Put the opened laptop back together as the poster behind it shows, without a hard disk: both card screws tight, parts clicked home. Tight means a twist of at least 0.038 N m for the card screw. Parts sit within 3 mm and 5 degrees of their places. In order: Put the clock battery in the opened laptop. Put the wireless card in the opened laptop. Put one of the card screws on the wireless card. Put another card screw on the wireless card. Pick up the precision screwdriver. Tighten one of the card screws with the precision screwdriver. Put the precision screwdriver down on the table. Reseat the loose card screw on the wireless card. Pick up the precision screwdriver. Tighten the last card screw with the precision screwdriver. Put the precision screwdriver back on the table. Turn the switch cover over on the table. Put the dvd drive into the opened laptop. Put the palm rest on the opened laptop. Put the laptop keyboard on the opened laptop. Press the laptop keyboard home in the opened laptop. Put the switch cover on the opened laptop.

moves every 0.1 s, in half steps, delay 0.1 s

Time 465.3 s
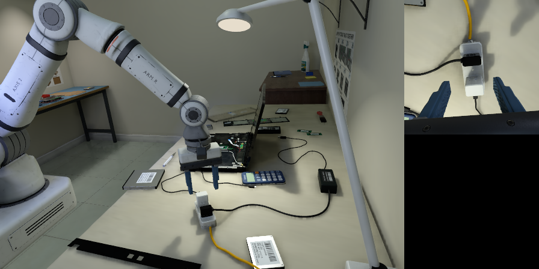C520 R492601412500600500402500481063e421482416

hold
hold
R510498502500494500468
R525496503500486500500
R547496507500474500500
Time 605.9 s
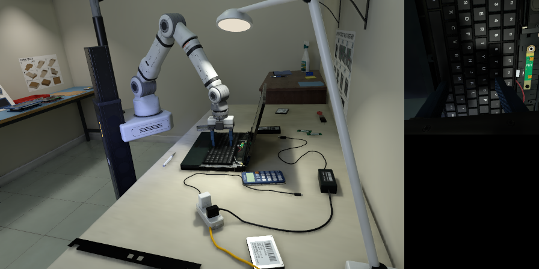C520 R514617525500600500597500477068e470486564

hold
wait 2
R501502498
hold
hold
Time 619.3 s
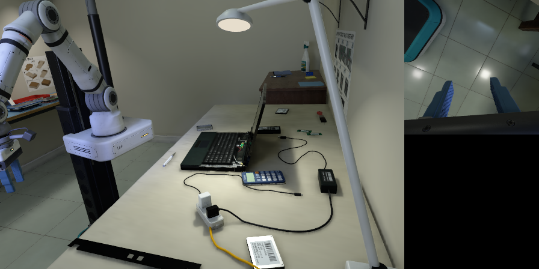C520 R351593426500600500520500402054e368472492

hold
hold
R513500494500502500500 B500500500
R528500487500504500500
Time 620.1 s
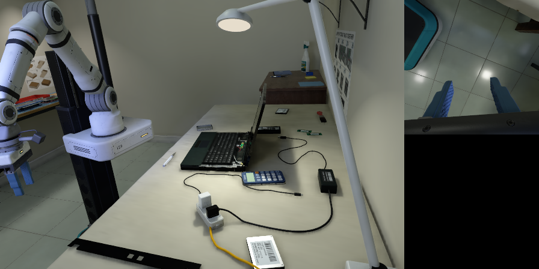C520 R366594418499600500511500401054e374474488

R604510452500518500500
R607512449499520497500
R610512447499520497500
R610514447500518500500
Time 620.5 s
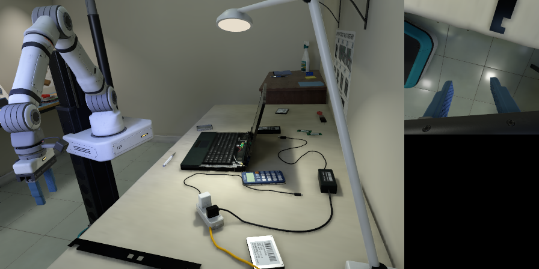C520 R386596408500600500499500400054e382479482

R612514448500518500500
R610514447499518497500
R608516447499518497500
R607516449498518499500
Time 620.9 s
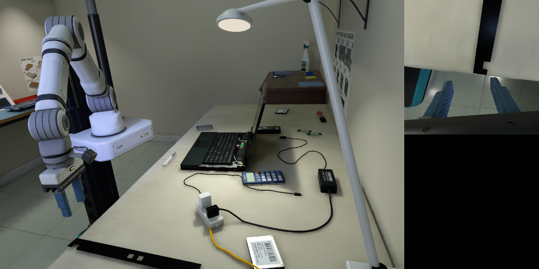C520 R410599397500600500485500401054e394487473

R606518450500518500500
R602516451500518500500
R595518452499516497500
R584518459499512497500
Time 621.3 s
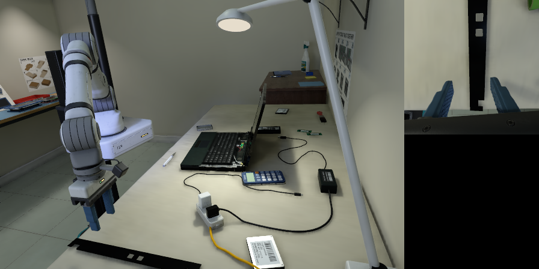C520 R432603386499600500472500404054e406501465

R562514472498508499500
R539508483
R516502491
hold
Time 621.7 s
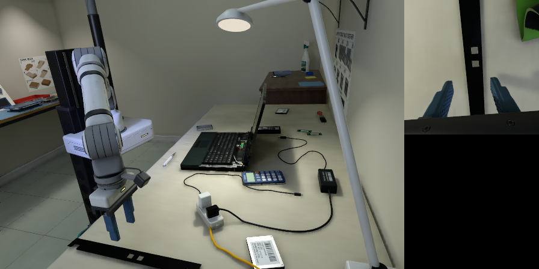C520 R444605380499600500467500405054e413512461

hold
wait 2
R500500500
R500504500
R498512499
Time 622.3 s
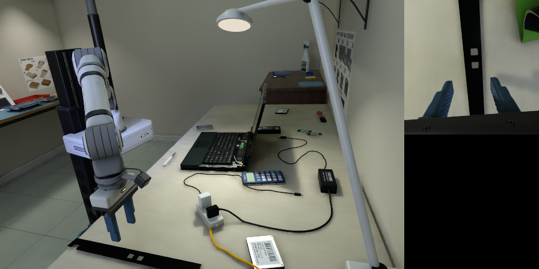C520 R444605380500600500468500405054e413512461

R494528500
R487546500500502500500
R487556500
R489560500
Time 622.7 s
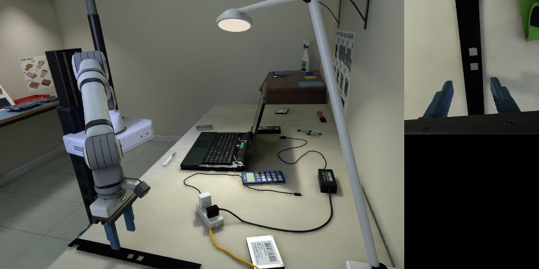C520 R442614380500600500467500406054e413516459

R494552500
R496540500
R498526499
R497516501
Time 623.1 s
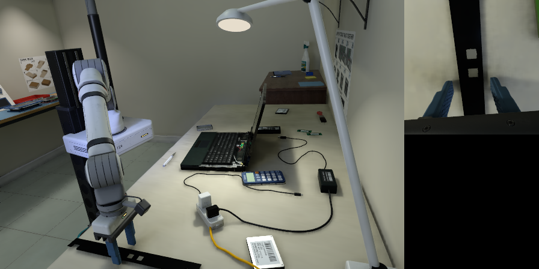C520 R441623380500600500467500406054e413520457

R500508500
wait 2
R500500500
R500496500500500500497
hold
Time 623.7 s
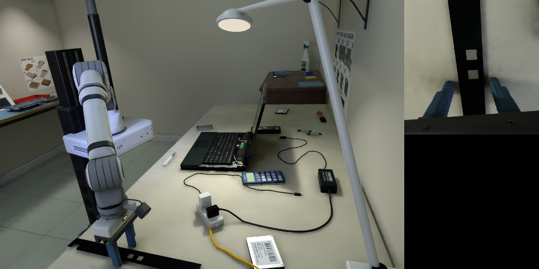C520 R441624380500600500467500406054e413522457

R500496500500500500497
hold
R500498500500500500497
hold
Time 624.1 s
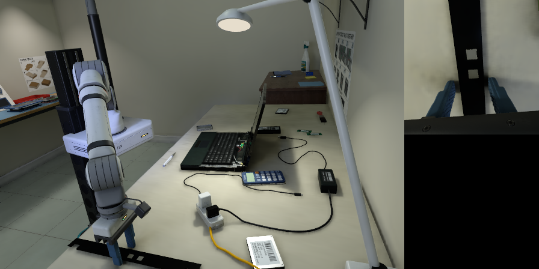C520 R441624380500600500467500406049e413521457

R500500500500500500497
hold
R500500500500500500497
hold
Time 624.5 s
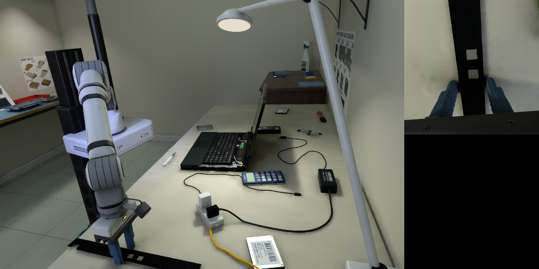C520 R441624380500600500467500406040e413521457

R500498500498500499497
hold
R499500502500500500497
hold
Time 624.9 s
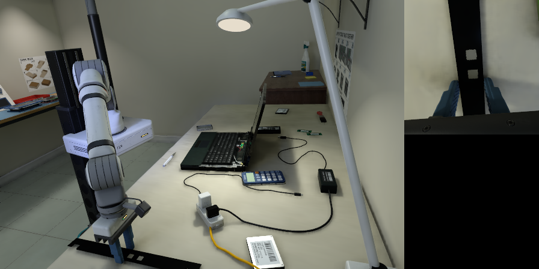C520 R441623380500600499467499406037e413521457

R500500500502500501497
hold
R500502500500500500497
hold
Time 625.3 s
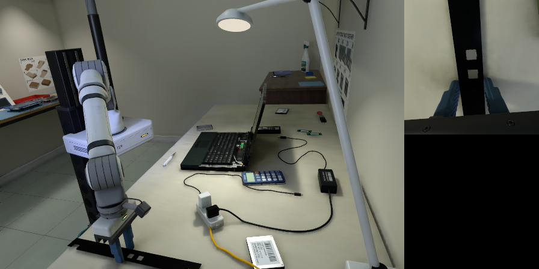C520 R441623380500600500467500406035e413521457

hold
R500494500
R499484502
R502464505
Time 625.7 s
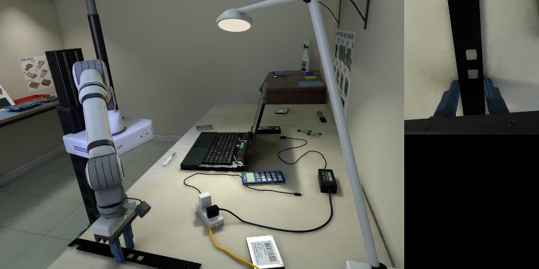C520 R441623380500600500467500406035e413521457

R508448514500498500500
R516430525500494500500
R522420538500490500500
R528418551498484499500
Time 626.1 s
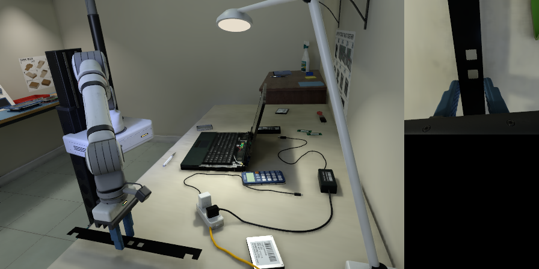C520 R443613383500600500469500405035e413513461

R533422560498480499500
R538428568500476500500
R541434573500474500500
R543442578500472500500
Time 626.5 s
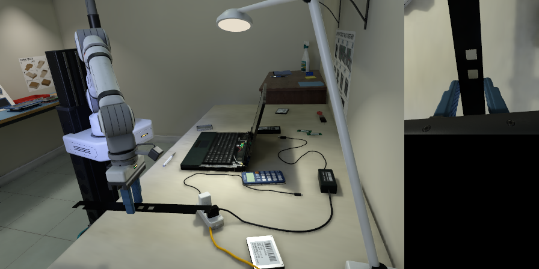C520 R450596395500600498482498402035e415497472

R546450582501470498500
R547458584501470498500
R547464584498470499500
R548470587498468499500
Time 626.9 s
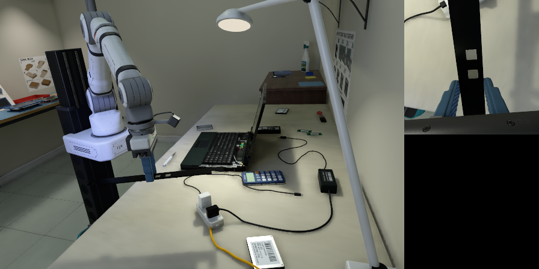C520 R459586412501600498504498400035e417484485

R550474589500468500500
R551478592500468500500
R551482592499468497500
R553488593499466497500
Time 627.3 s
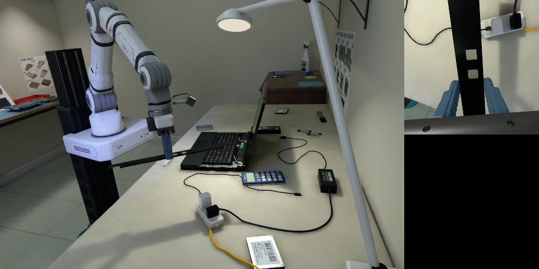C520 R470580431502600497527496404035e419476497

R553492593500466500500
R554496595500466500500
R554498595498466499500
R554502595499466497500
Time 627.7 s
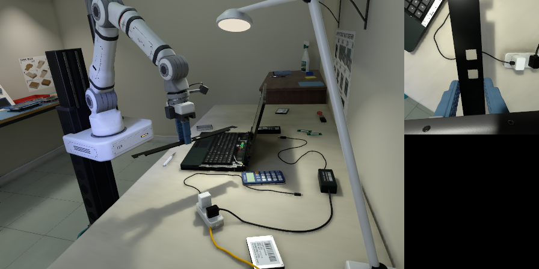C520 R483578454504600496553495416035e422471510

R555506593501468498500
R553512593500468500500
R553516591498468499500
R553520591499468497500
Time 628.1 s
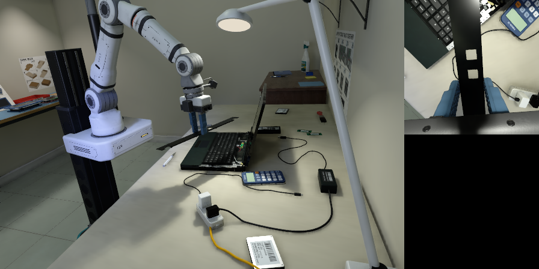C520 R493580471505600496570494429035e426470516

R553522591501468498500
R554528589500468500500
R555532587498470499500
R553538586499470497500
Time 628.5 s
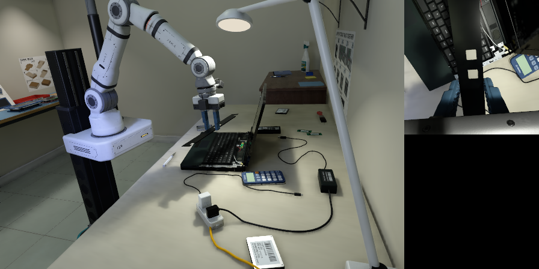C520 R505585491506600497585493448035e432472523

R552544582501470498500
R550552577501474498500
R548558572499478497500
R542558563498482499500
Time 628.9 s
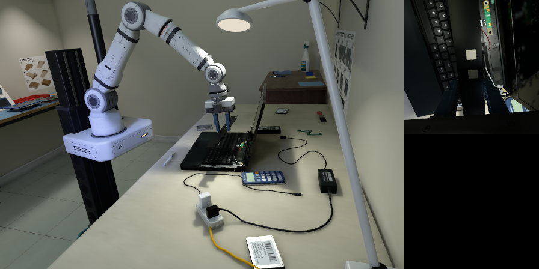C520 R516594508507600497594492467035e442477529

R537556550500488500500
R528544534501494498500
R514530518
R505512508
